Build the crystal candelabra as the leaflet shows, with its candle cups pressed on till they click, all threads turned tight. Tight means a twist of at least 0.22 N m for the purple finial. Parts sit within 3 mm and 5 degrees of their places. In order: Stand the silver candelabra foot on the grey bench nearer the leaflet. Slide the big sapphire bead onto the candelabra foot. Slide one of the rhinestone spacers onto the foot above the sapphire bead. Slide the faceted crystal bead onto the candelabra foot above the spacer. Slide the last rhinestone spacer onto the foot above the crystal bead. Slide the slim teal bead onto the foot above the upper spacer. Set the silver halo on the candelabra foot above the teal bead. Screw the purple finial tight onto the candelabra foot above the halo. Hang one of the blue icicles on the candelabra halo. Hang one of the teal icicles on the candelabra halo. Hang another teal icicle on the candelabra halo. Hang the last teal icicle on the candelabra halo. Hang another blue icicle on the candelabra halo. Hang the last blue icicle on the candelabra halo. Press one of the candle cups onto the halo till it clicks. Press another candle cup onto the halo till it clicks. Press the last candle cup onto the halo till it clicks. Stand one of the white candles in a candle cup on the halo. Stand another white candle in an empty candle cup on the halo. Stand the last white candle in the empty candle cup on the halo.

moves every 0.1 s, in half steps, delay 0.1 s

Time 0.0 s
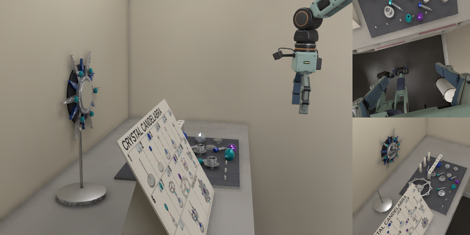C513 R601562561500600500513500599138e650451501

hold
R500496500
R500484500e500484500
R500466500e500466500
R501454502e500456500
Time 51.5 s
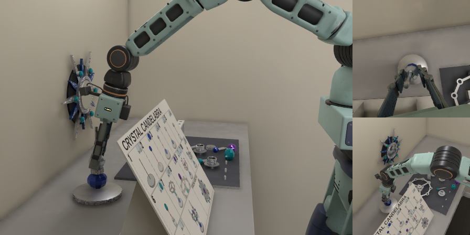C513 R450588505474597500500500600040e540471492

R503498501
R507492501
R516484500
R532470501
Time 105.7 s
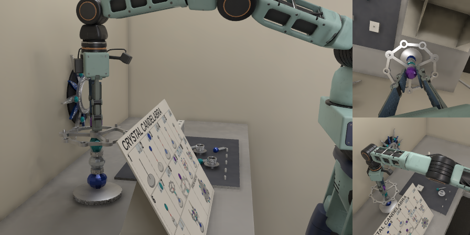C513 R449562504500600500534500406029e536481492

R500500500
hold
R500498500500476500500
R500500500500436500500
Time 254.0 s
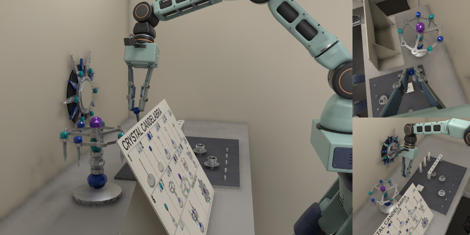C513 R473556538494591458401500515018e560471547

R496480446465496503500
R496480446465494503500
R496480446465494503500
R495482448465494503500
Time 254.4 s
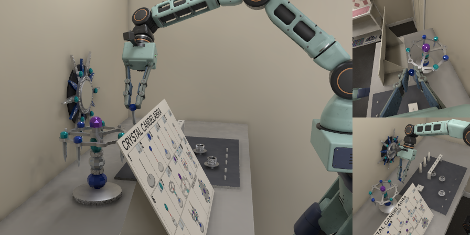C513 R472552525494576436401502511018e559475552

R496480450465494503500
R493482454468496504500
R495486466476496502500
R500490479485498501500
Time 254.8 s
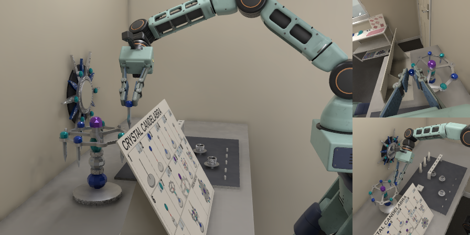C513 R470548514495558419400502507018e556480557

R500496491e498500496
R501498497498500501500
hold
hold
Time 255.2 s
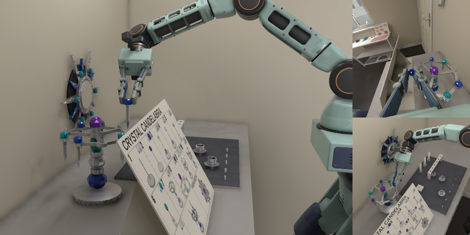C513 R470546512496552415400501506018e555481557

hold
hold
R500504500
R500508500
R500512500
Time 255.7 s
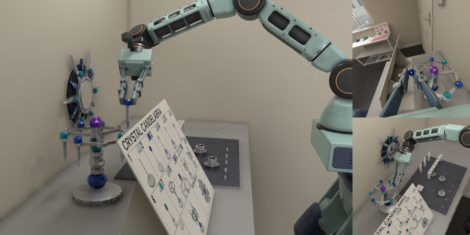C513 R470547512496552415400501506018e555481557

R500518500
R500524500
R500530500
R500544500
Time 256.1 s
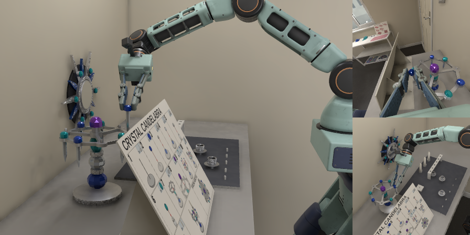C513 R470551512496552415400501506018e554483557

R500556500
R498556501
R500546500
R501530502
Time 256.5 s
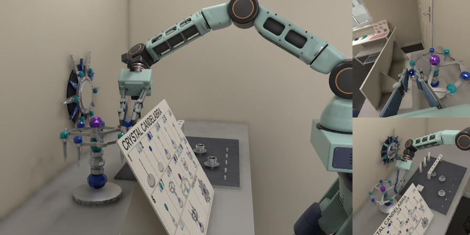C513 R470562512496552415400502506018e552487559

R501516502
hold
hold
R500500500
hold
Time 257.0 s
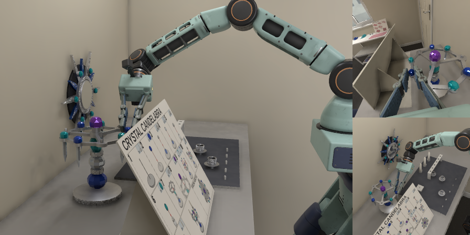C513 R470566512496552415400501506018e551489559

R500500500500500500517
hold
hold
R501494506
R501486515
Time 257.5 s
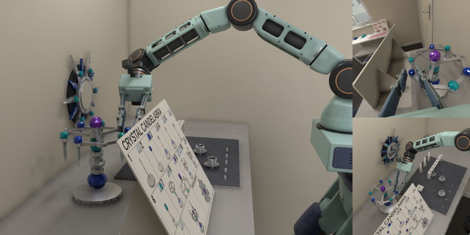C513 R470566512496552415400501506036e551489559

R506470533504504498500
R513458550507510496500
R526452561508518494500
R534458568510526490503
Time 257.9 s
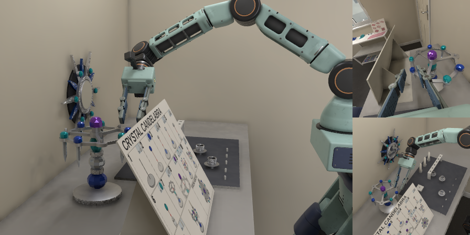C513 R472559519493554416400503510036e555484561

R537470573513530491500
R541484576513532491500e559438491
R541496576510532490500e553448490
R541498576510532490500
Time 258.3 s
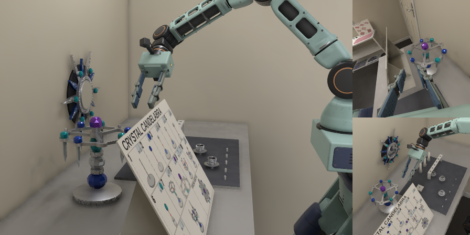C513 R480553535479562425406507532039e568469561

R541500576510532490500
R539500572510532490503
R538502571509532491500
R539502572509534491503
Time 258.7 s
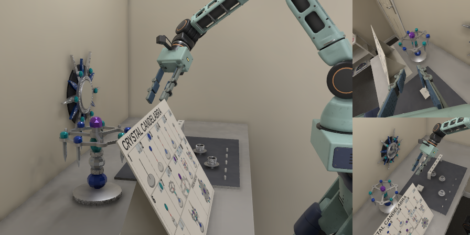C513 R489552551466569437418510556040e579460559

R538500571507534492500
R538500571508534494500
R537502569508534494500
R537500569507534492500
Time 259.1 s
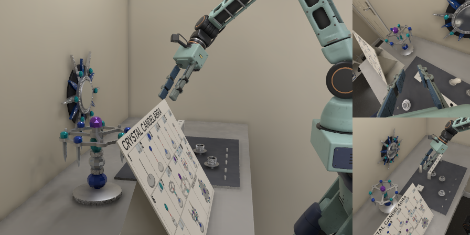C513 R498553567455575451436511576043e589454556

R537502569505534493500
R535506565506534494503
R532520560506534494500
R528540553506534494500
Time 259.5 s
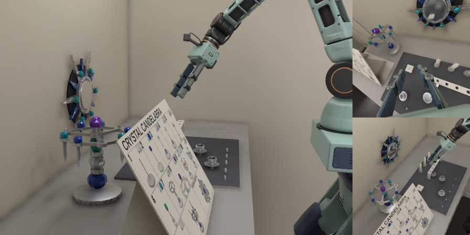C513 R506553582447579468459510591043e596450554

R520568542507536496500
R513588529507534496500
R513600525507534496500
R511602526508534498500
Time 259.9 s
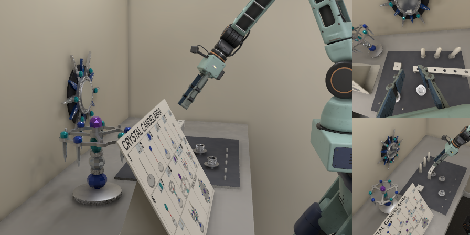C513 R511567592444581486484506599046e595451555

R513594525506530499500e469526535
R513582520506526499500e468528533
R510568515504522500500
R507550510504516500500
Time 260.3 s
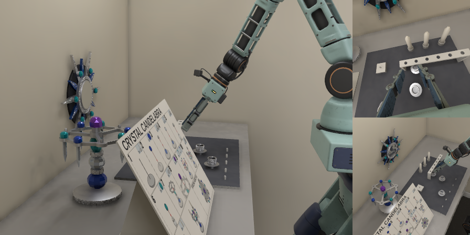C513 R513587597443582503507502600046e589456563

R504528507503510501500
hold
R501502502500502500500
hold
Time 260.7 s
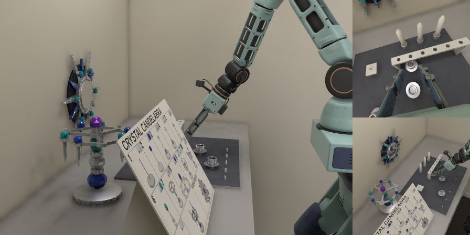C513 R515595598443582509515500599046e584459564

hold
R492506502
R481516503
R472526503
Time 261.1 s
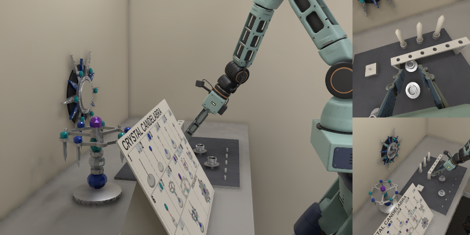C513 R514595599444582509516500599045e583460564

R466534505499500498500
R469530505
R480520504
R489510501
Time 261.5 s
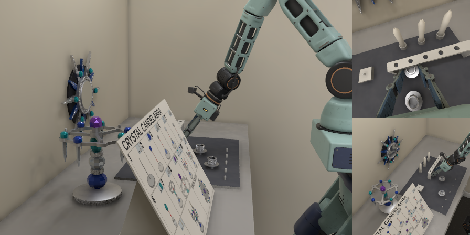C513 R508602600444583508516501599046e576465567

hold
hold
R501500502500500500475
hold
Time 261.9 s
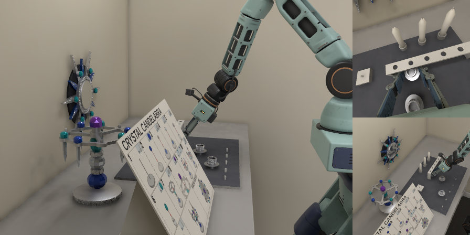C513 R506603600444583508516500599046e575467567

R500500500
hold
hold
hold
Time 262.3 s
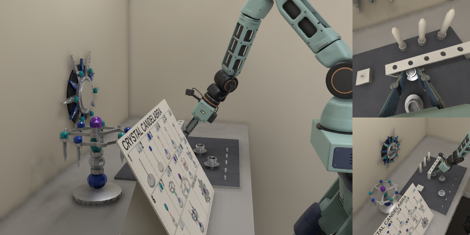C513 R506603600444583508516501599029e575467567

hold
R504492500500500500490
R511482499
R523470497
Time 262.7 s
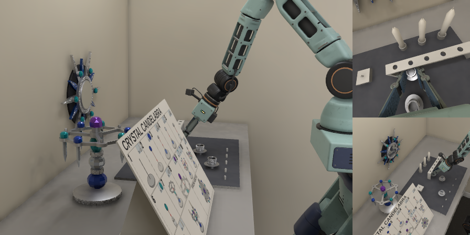C513 R507603600444583508516500599028e575466567

R537458494e545464487
R539458493e550464487
R534466495500500500500e542472489
R520482496e524484494
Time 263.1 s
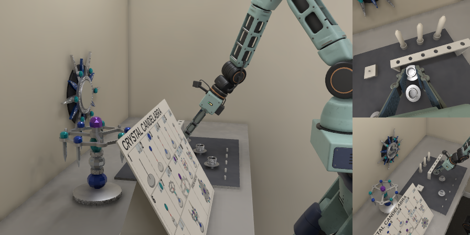C513 R513594599444582509516500599028e584460564

R508492498
hold
hold
R500498500
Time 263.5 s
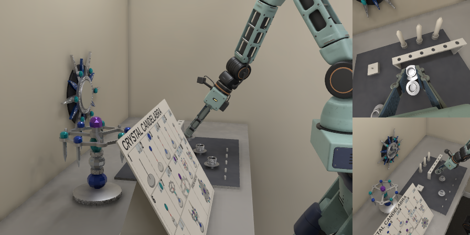C513 R516592598444583509516500599028e587457563

R500486500
R500466500
R500438500
R499416498
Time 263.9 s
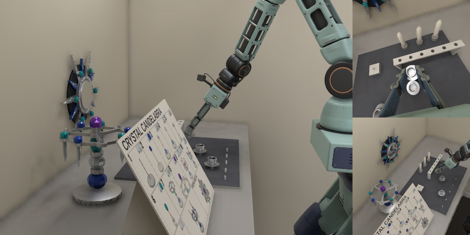C513 R516588599444583509516500599028e590455562

R500400500
R499398498
R499396498500502500500
R495402496
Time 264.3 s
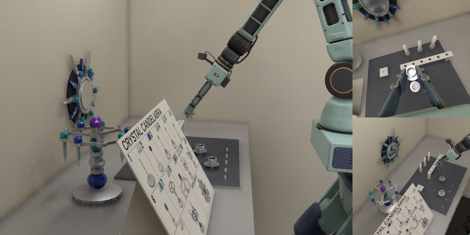C513 R516568598444582509516500599028e601448550

R484420483
R469444467499498498500
R448468446499494498500
R434488431500490500500
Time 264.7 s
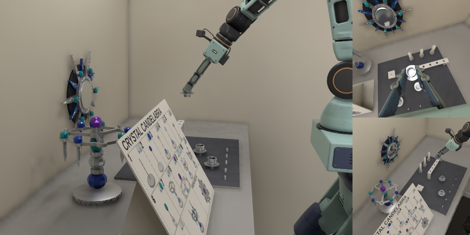C513 R512550595445583509516500599028e609444542

R427500423500488500500
R427500423500488500500
R426500421498488501500
R425500420498490501500
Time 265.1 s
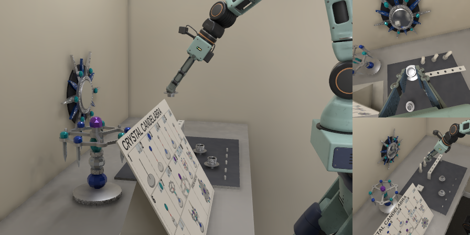C513 R497548579445583505508500600028e603445540

R427500423501492502500
R427498423501492502500
R429500422498492501500
R430500424498492501500
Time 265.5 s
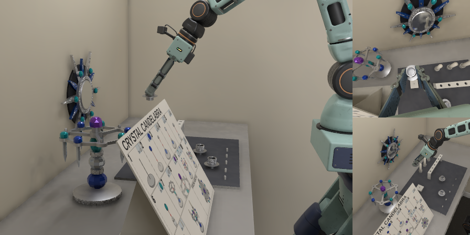C513 R481548561445583501501500600028e593448538

R427498423499492503500
R426498421499494503500
R429500422501494502500
R430502424
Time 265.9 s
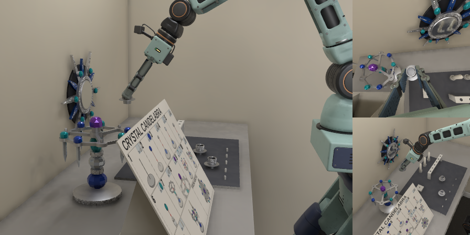C513 R465548544445583497496501600028e582453533

R429506427499496503500
R428510425
R428516425499496503500
R430522424
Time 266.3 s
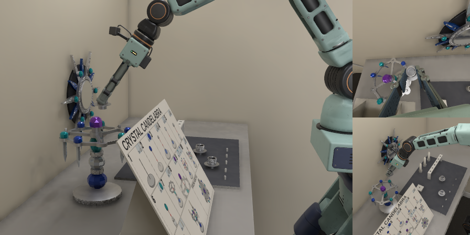C513 R449550528444583496493500600028e570461526

R432524428499498503500
R437522434
R453516450
R470510469
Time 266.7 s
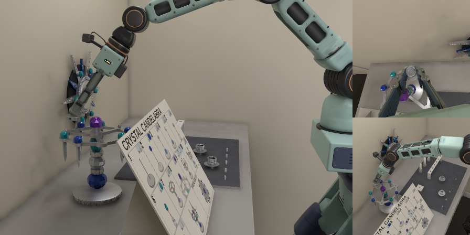C513 R434555512444583495491500600028e558473518

R486502487
R496500497
hold
hold
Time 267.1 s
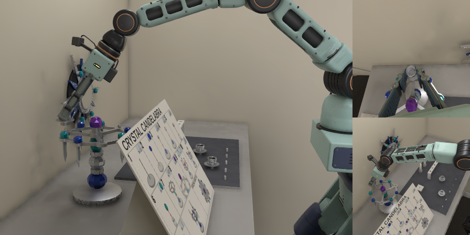C513 R430556508444582495491500600028e555478516

hold
hold
hold
R501500502
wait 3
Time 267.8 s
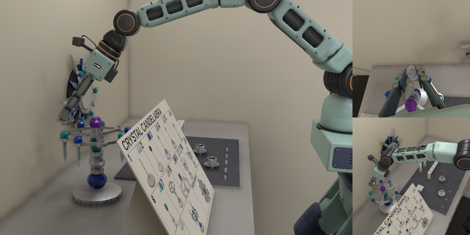C513 R430556508443582495491500600028e555477516

R500504500
R502508499
R502516499
R502520499
R500520500
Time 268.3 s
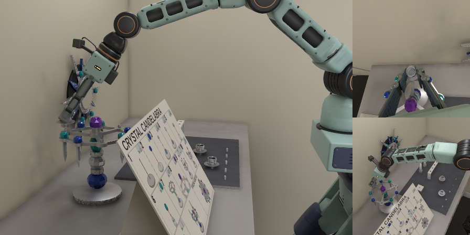C513 R430558508443582495491500600028e555478516

R500520500
R500522500498500501500
R500528500
R500534500
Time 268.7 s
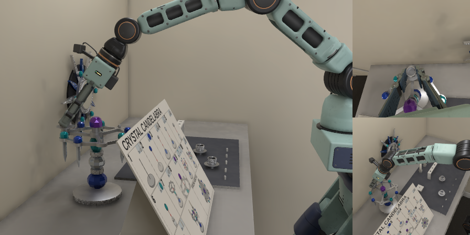C513 R430561508442581494491501600028e554478516

R500538500
hold
hold
R500526500
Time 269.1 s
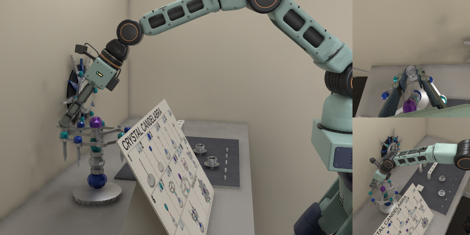C513 R430561508441580494491501600028e554478517

R500516500
R500508500e500504491
R500500500
R500498500
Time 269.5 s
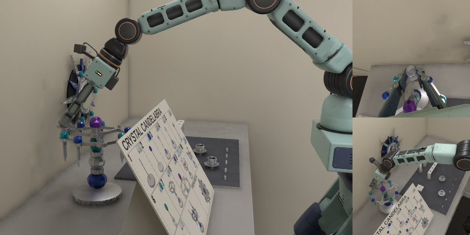C513 R430561508442582494491501600028e554478516

hold
R500498500
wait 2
R500502500
R500508500
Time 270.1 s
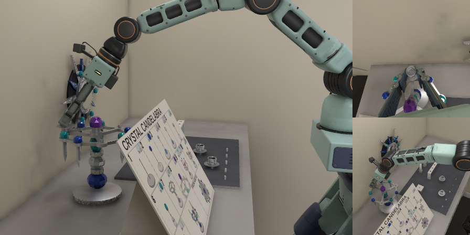C513 R430560508443582494491501600028e554478516

R500514500
R503522501500500500500
R502530499500500500500
R500536500
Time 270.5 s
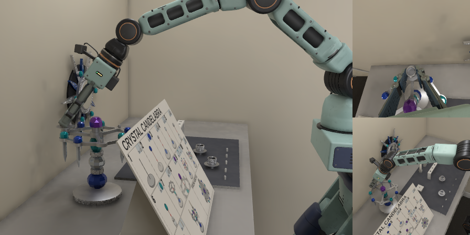C513 R430561508441581494491501600028e554478516

R500542500
R500546500
hold
R500542500
